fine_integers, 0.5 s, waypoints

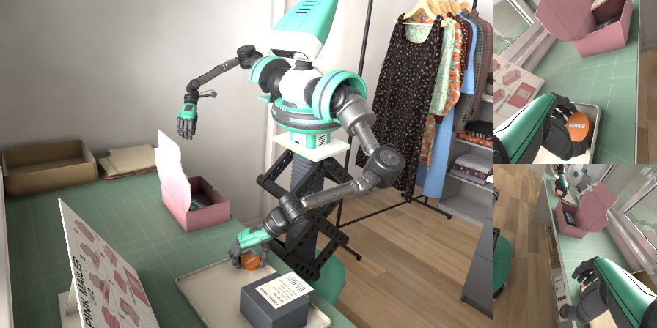R 340 -386 900, -1 0 -100, 64 77 0, 51, tips 15 14 125, 21 80 125, 4 80 125, -12 80 122, -27 82 109. L 510 383 779, 1 0 -100, -72 70 0, 49, tips 15 -14 125, 21 -78 126, 4 -77 125, -13 -72 121, -28 -73 109. Base. Camera 991 1095 1440, -50 -77 -39, -85 53 3
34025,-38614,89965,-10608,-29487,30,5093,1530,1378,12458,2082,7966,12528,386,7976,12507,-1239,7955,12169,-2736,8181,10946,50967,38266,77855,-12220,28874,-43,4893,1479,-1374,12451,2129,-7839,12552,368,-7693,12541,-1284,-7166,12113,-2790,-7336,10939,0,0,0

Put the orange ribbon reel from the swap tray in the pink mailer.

34067,-38596,89962,-10608,-29484,36,5124,1542,1355,12459,2167,8031,12531,383,7981,12504,-1236,7970,12171,-2732,8196,10944,50994,38168,84329,-12217,28887,-16,3396,1589,-3172,12227,2095,-6669,12365,403,-7087,12426,-1287,-7158,12117,-2786,-7318,10938,11,3,1
